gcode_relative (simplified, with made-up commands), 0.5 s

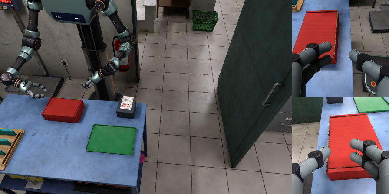R 512 -120 162, -6 89 -46, 100 6 -1, 29, tips 0 -24 145, 12 23 147, -12 22 146. L 414 165 211, 15 -78 -60, -99 -10 -12, 26, tips 0 22 145, 12 -22 147, -12 -21 147. Base. Camera 1300 788 1248, -63 -15 -77, -21 98 -2

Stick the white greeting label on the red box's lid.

T1 G91 G1 X13.9 Y-1.4 Z-8.4 A0.0 B0.0 C1.3 S29.7
T2 G91 G1 X-23.6 Y75.0 Z-4.6 A12.7 B-13.8 C6.6 S26.2
